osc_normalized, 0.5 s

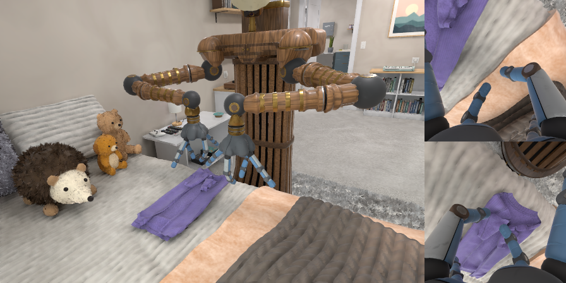R 477 -77 99, 0 0 -100, 12 99 0, 34, tips 0 -27 179, 146 0 158, 0 27 179, -146 0 157. L 587 212 126, 1 0 -100, -100 7 -1, 34, tips 0 27 179, 146 0 157, 0 -27 179, -145 0 159. Base. Camera 1311 647 618, -74 -56 -37, -58 81 -7

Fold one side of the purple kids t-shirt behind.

[-0.040, -0.043, -0.026, -0.001, 0.002, -0.083, 0.65, 0.000, 0.000, 0.000, 0.000, 0.000, 0.000, 0.000, 0.000, 0.000, 0.000, 0.000, 0.000, -0.332, -0.068, -0.035, 0.007, 0.002, -0.510, 0.65, 0.000, 0.000, 0.000, 0.000, 0.000, 0.000, 0.000, 0.000, 0.000, 0.000, 0.000, 0.000, 0.000, 0.000, 0.000]
